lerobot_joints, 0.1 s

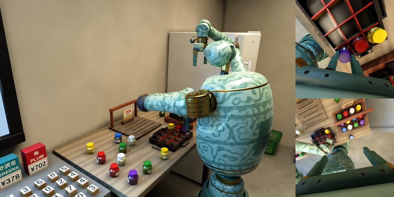R joints 147 40 -85 105 -100 145 -161, 332 -170 451, 0 0 -100, 0 -100 0, 110. L joints 88 8 -93 121 115 -113 23, 303 -20 72, 0 0 -100, 80 -60 0, 35. Torso joints 282. Base. Camera -373 994 642, 67 -67 -31, -70 -71 1
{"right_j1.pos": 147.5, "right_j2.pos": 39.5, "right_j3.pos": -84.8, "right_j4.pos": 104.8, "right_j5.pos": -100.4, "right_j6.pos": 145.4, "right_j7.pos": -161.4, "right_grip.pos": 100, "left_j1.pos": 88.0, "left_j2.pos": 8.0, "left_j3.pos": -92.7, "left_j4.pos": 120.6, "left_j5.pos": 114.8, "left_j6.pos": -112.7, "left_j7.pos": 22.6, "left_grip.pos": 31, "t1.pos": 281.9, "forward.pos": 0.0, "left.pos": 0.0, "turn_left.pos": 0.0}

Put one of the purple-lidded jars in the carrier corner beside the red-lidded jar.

{"right_j1.pos": 147.5, "right_j2.pos": 39.5, "right_j3.pos": -84.8, "right_j4.pos": 104.8, "right_j5.pos": -100.4, "right_j6.pos": 145.4, "right_j7.pos": -161.4, "right_grip.pos": 100, "left_j1.pos": 86.4, "left_j2.pos": 8.0, "left_j3.pos": -93.6, "left_j4.pos": 120.1, "left_j5.pos": 112.6, "left_j6.pos": -112.4, "left_j7.pos": 22.0, "left_grip.pos": 23, "t1.pos": 281.9, "forward.pos": 0.2, "left.pos": 0.0, "turn_left.pos": 0.0}
